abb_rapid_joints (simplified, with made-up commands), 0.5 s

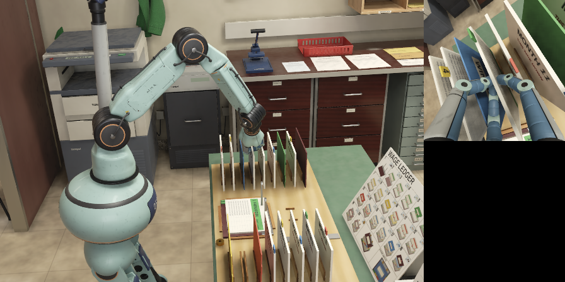R joints -13 40 106 62 38 21, 479 255 150, 2 58 -82, 49 -72 -49, 1, tips 0 -8 145, 10 7 146, -5 1 145. Torso joints 321. Base. Camera 309 -1528 1058, 1 90 -44, 100 -4 -5
MoveAbsJ [-13.0,39.6,106.2,61.9,38.0,20.7], v10, fine, tool0;
g_MoveTo 0.9;
Set_thumb [0.0,-7.8,144.7];
Set_index [10.0,6.6,146.4];
Set_middle [-5.4,1.2,144.6];
Set_torso [321.3];
Set_base [0.0,0.0,0.0];

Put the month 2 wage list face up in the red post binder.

MoveAbsJ [-12.3,32.4,106.7,54.7,42.0,29.4], v150, fine, tool0;
g_MoveTo 20.5;
Set_thumb [0.0,10.9,133.2];
Set_index [-18.1,-11.4,124.3];
Set_middle [19.9,-10.6,124.3];
Set_base [-0.2,-0.2,0.0];
